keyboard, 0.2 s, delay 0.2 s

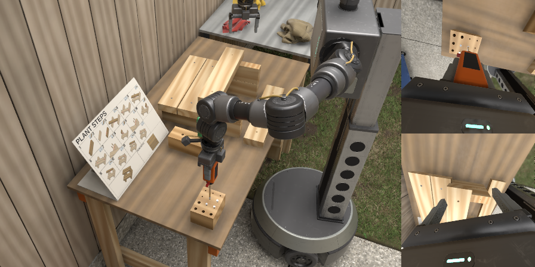R 196 1026 1735, 0 100 0, 100 0 5, 106. L 34 1111 952, 0 100 -1, 42 1 91, 42. Base. Camera 1338, 0 70 72, 100 0 0

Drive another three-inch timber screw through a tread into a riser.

L> r10 x16
